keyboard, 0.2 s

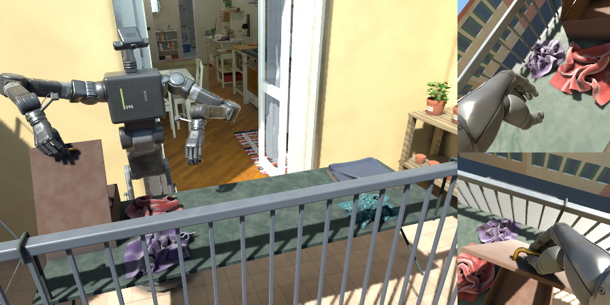R -642 487 1120, 43 88 21, 26 10 -96, 0, tips 16 43 123, 21 53 126, 5 46 122, -12 47 121, -27 49 110. L -190 641 1320, 0 100 0, 22 0 98, 31, tips 15 -23 124, 21 -69 126, 4 -70 125, -12 -70 121, -27 -73 110. Base. Camera 1623, -2 42 91, 100 4 0

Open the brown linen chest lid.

R> d2 r2 s4 i1
